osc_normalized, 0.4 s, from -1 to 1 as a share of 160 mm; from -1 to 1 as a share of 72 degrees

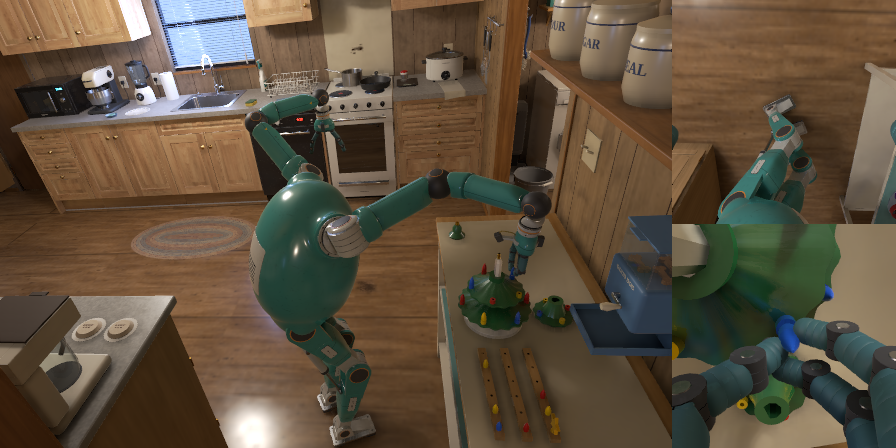R 498 -443 164, -5 12 -99, 50 86 8, 0, tips 0 -6 144, 12 14 146, -12 -1 143. L 237 525 270, 0 0 -100, 89 -46 0, 126, tips 0 75 145, 12 -74 147, -12 -74 147. Base. Camera -233 -1244 1000, 22 82 -53, 94 -32 -12

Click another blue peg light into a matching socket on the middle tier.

[0.002, 0.003, -0.084, 0.000, 0.000, 0.000, 0.99, 0.000, 0.000, 0.000, 0.000, 0.000, 0.000, 0.000, 0.000, 0.000, 0.000, 0.000, 0.000, 0.000, 0.000, 0.000, -1.00, 0.000, 0.000, 0.000, 0.000, 0.000, 0.000, 0.000, 0.000, 0.000, 0.000, 0.000, 0.000]
